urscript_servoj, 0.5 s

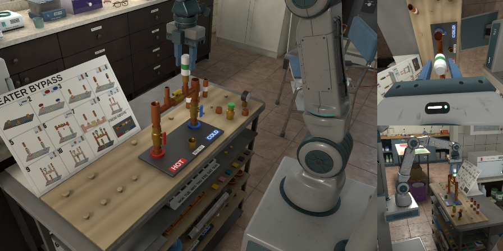R joints 3 12 -7 91 1 77 -94, 519 -74 294, -1 0 -100, -99 11 1, 41. Torso joints 430. Base. Camera 55 705 696, 41 -71 -58, -86 -51 2
servoj([0.0484, 0.2153, -0.1302, 1.5969, 0.0230, 1.3396, -1.6432])
rq_move(159)
set_torso([0.430])
set_base([0.000, 0.000, 0.0000])

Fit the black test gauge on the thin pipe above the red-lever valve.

servoj([0.0952, 0.1939, -0.1489, 1.4768, 0.0230, 1.4806, -1.7056])
set_base([0.000, 0.000, 0.0004])
